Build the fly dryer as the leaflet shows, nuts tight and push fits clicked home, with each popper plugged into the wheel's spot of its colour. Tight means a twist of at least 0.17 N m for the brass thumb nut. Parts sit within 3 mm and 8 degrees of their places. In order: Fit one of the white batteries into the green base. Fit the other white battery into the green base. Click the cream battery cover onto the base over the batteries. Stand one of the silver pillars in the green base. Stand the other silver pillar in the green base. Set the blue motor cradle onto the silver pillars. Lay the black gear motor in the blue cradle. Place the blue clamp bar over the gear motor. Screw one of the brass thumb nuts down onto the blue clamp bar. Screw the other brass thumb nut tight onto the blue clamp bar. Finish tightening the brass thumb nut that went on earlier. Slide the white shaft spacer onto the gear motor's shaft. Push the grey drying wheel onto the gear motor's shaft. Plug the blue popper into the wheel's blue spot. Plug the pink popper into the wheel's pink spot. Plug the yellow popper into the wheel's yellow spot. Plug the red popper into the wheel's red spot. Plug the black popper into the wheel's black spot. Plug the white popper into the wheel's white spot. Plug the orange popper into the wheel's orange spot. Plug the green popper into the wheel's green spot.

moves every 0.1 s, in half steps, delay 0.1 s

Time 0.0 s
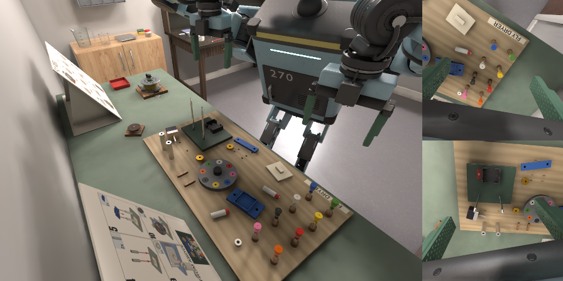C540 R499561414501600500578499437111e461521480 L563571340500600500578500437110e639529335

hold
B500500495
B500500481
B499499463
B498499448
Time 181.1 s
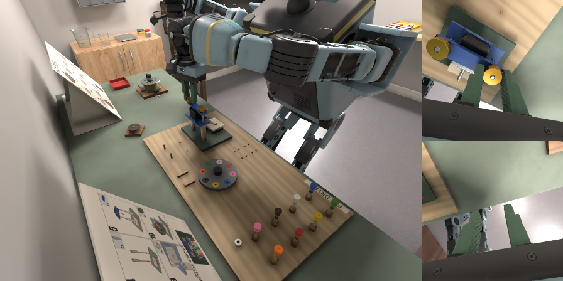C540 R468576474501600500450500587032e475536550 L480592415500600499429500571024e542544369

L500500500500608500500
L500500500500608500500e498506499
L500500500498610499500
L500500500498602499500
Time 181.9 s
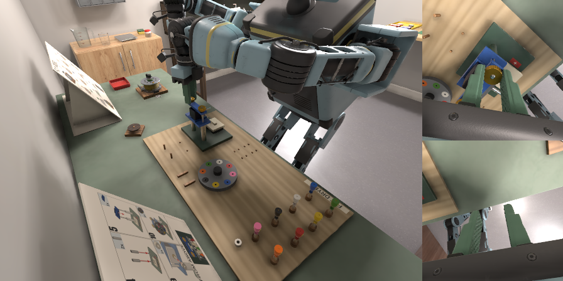C540 R468576474500600500450500587032e475536550 L480592415499600500551501586023e542547368

L500500500500478500510e503490499
L500500500500450500509
L500500500500422500500
L500502500500404500500
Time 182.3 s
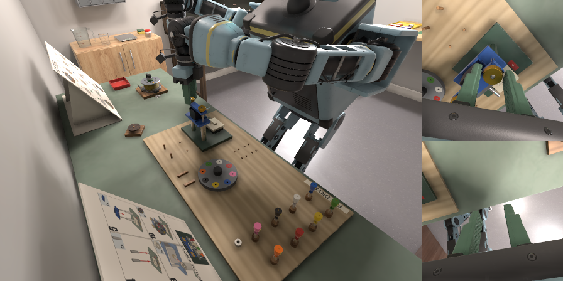C540 R468576474501600500450500587032e475536550 L480592415499600499534501594031e542545368

L500500500502394501500e500492500
L500500500502392501500
L500500500500394500500e500490500
L500500500500394500500
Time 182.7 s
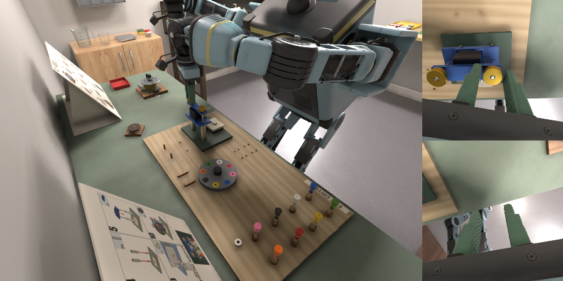C540 R468576474501600500450500587032e475536550 L480592415499600500458500591031e542545368

L500500500500392500500e503490502
L500500500500392500500
L500498500500392500500e501490503
L500500500502402501500
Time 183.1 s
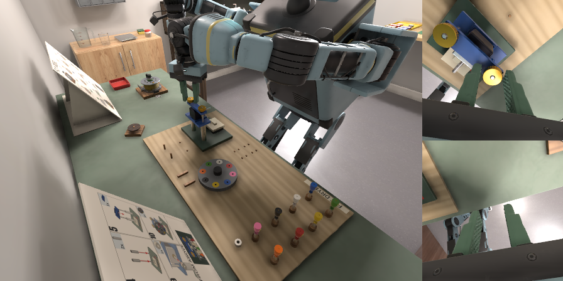C540 R468576474501600500450500587032e475536550 L480592415500600500405500531031e542543369

L500500500501440503500
L500502500500478500500
L500500500
hold
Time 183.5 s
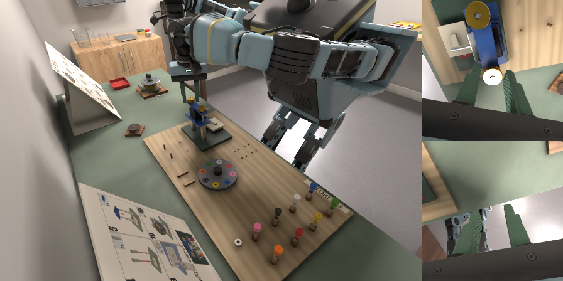C540 R468576474501600500450500587032e475536550 L480592415499600500401499484031e542542369

L500500500500502500492
hold
L500500500500500500492
hold
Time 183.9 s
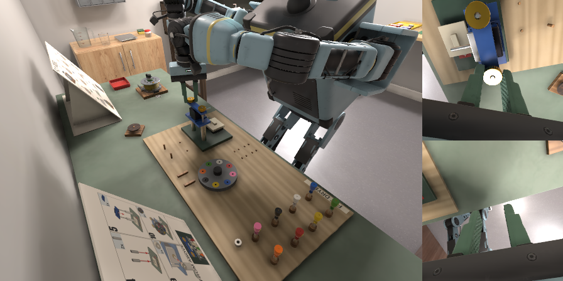C540 R468576474501600500450500587032e475536550 L480592415499600500401499484024e542542369

L500500500500504500492
L500500500500524500500e503494499
L500500500500550500500
L500500500500578500500
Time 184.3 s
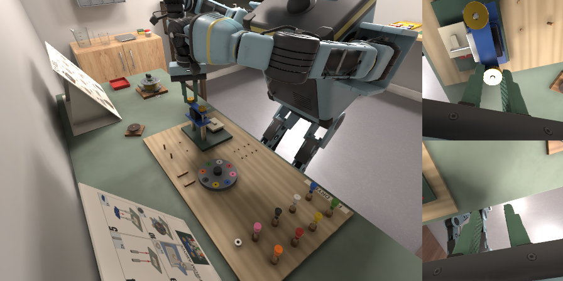C540 R468576474501600500450500587032e475536550 L480592415499600500400499491024e542541369

L500500500498598499500
L500500500498608499500e498506503
L500500500500608500500
L500500500500608500500
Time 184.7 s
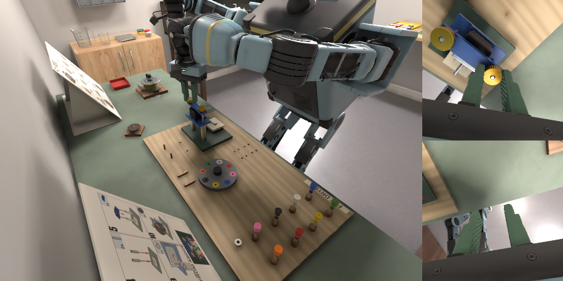C540 R468576474501600500450500587032e475536550 L480592415500600500417500556023e542543369

L500500500500610500500e497506501
L500500500500610500500
L500500500500608500500
L500500500498608499500e500504500
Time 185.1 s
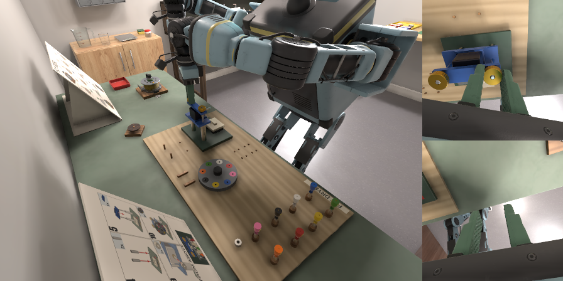C540 R468576474500600500450500587032e475536550 L480592415499600500485500599023e542545368

L500500500498602499500
L500500500500564500500
L500500500500524500500
hold
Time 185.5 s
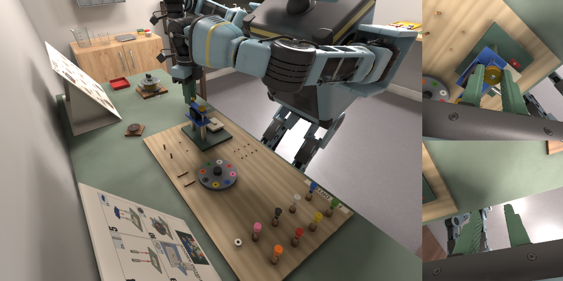C540 R468576474501600500450500587032e475536550 L480592415499600500550501587023e541546369

hold
L500500500500498500510
hold
hold
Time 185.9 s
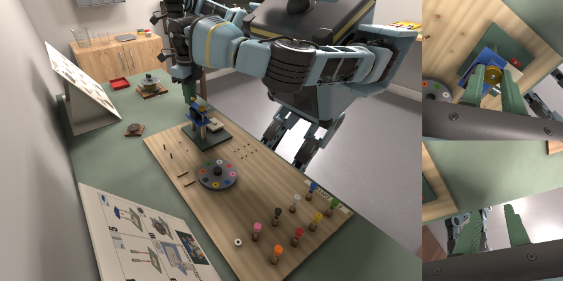C540 R468576474501600500450500587032e475536550 L480592415500600500552501586028e541546369

hold
L500496500
L500476500500496500500
L500456500500490500500
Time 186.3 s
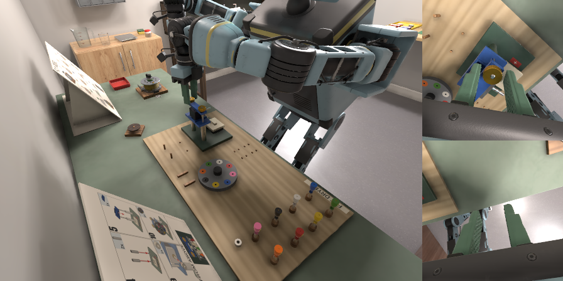C540 R468576474501600500450500587032e475536550 L480591415500600499551501586033e541546369

L500460500500476500500
L500476500500458500500e505478503
L500480500502438501500e503478502
L500476500500424500500e504478505
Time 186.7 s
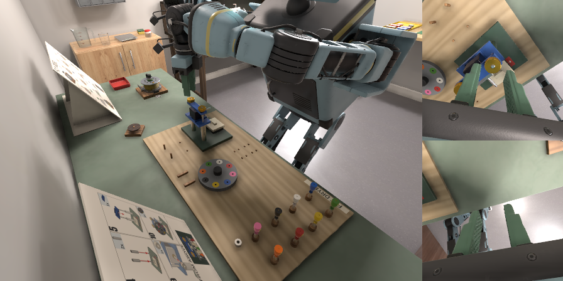C540 R468576474501600500450500587032e475536550 L480583415500600500528500596033e542542370

L500474500500416500500
L502480501500418500500
L500480500500434500500
L500486500500454500500
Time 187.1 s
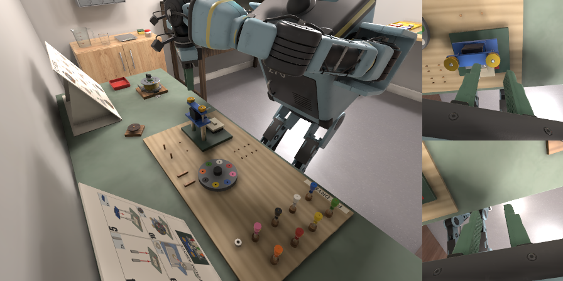C540 R468576474501600500450500587032e475536550 L480578415500600500468500595033e542538371

L500494500500476500500
L500498500500492500500
hold
hold
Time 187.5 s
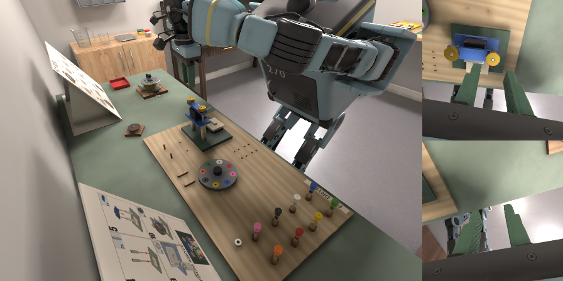C540 R468576474501600500450500587032e475536550 L480577415500600500453500588033e543537371

L500512500500484500500e501498498
L500522500500466500500e503500495
L500530500502452501500
L500534500500444500500
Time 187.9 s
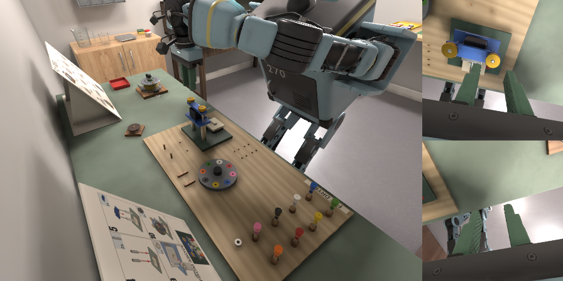C540 R468576474501600500450500587032e475536550 L480580415500600500439500579033e543536371

L500538500500448500500
L500538500500456500500
L498538499500468500500
L500534500500480500500
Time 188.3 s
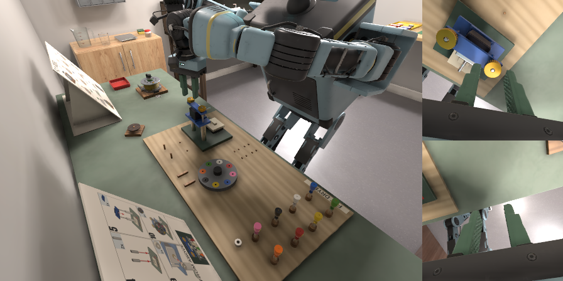C540 R468576474501600500450500587032e475536550 L480588415500600500414500551033e542540369

L500520500e502502497
hold
hold
hold
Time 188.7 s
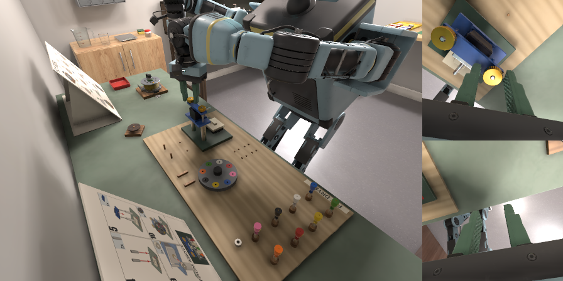C540 R468576474501600500450500587032e475536550 L480592415500600500411500546033e542542369

L500500500
hold
L500500500500500500467
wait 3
L500500500500508500500
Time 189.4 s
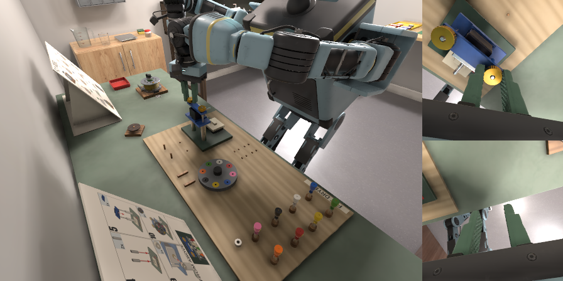C540 R468576474501600500450500587032e475536550 L480592415500600500411500546023e542542369

L500500500500522500500
L500500500500534500500
L500500500500542500500
L500500500500544500500
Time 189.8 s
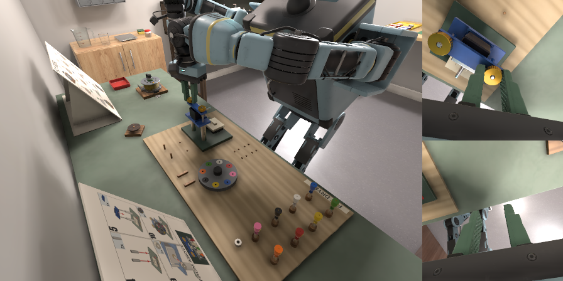C540 R468576474501600500450500587032e475536550 L480592415500600500419500558022e542542369

L500500500500542500500
L500500500500538500500
L502500501500532500500
L502500501500524500500e498496499
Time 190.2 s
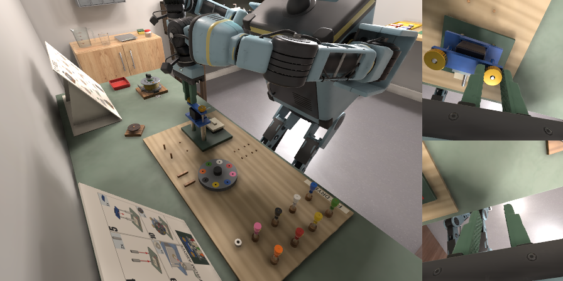C540 R468576474501600500450500587032e475536550 L480592415500600500439500579023e542544369

L500500500500518500500
L500500500500514500500
L500500500500510500500
L500500500500508500500
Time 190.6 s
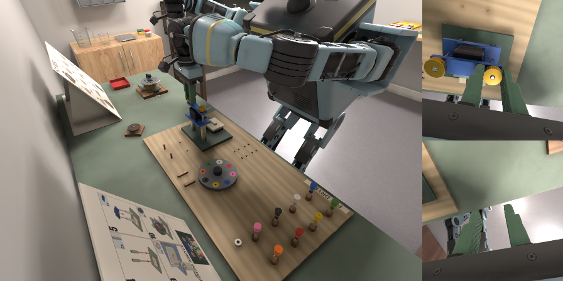C540 R468576474501600500450500587032e475536550 L480592415500600500451500587024e542543369

hold
hold
L500500500500502500510
hold
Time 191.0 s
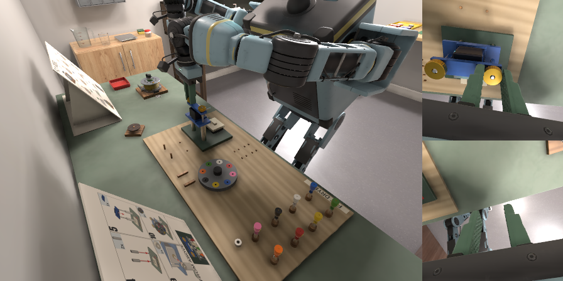C540 R468576474501600500450500587032e475536550 L480592415500600500453500588024e542544369

hold
hold
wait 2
L500468500
L500436500
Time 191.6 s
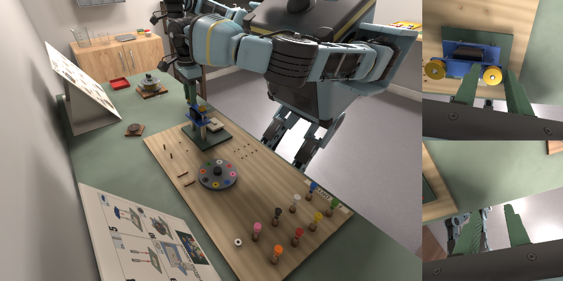C540 R468576474501600500450500587032e475536550 L480592415500600500454500589034e542544369

L500428500499498502500
L502442501e504464512
L500466500
hold
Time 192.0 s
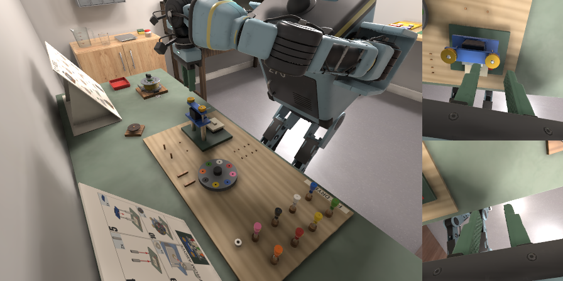C540 R468576474501600500450500587032e475536550 L480578415499600500453500588034e543536371

hold
hold
hold
B499500500
B490500499
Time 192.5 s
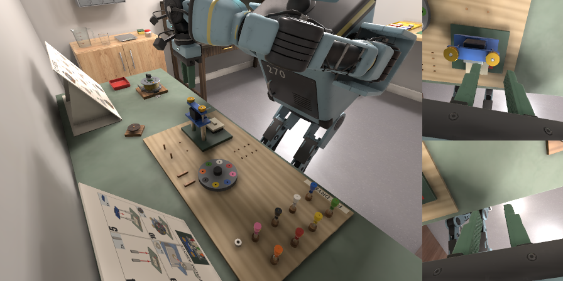C540 R468576474500600500450500587032e475536550 L480577415499600500453500588034e543536371

B476499498
B465499496
B464499496
L503498502500500500500 B474499497
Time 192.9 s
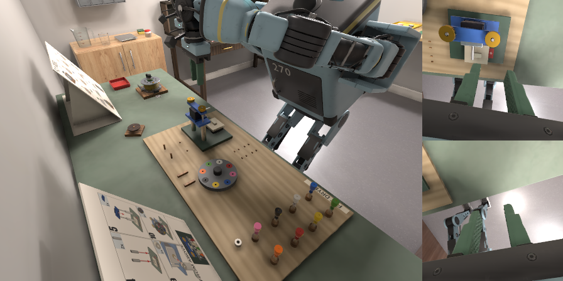C540 R477576482501600500451500587032e482536556 L489577423499600500454500589034e550536377

hold
hold
hold
hold
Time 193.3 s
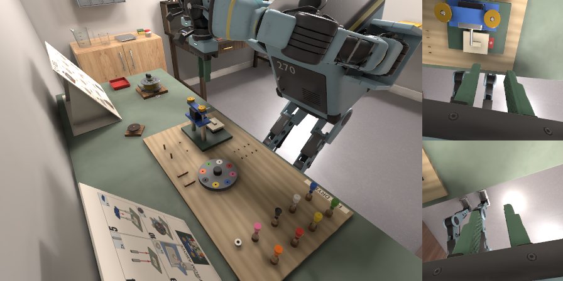C540 R480576484501600500451500587032e488536560 L491577425499600500454500589034e555536381

hold
hold
hold
L503502469497490498500
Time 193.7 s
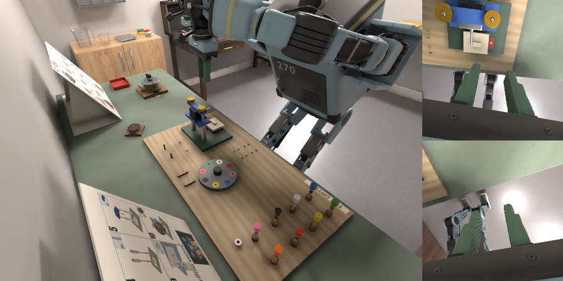C540 R480576485500600500451500587032e488536560 L492577426499600500454500589034e554536381

L512500437493480496500
L517498406490472494500
L520500387485468493500e529492454
L521500378484464492500e530488457
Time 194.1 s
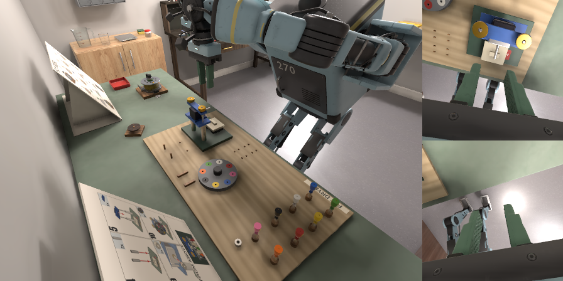C540 R480576485501600500451500587032e488536560 L494577410503600494440507580034e557536375

L521500378483462494500e533488459
L521500378482464495500e532476468
L522500376482464495500e530480472
L521498378481464497500e526490474
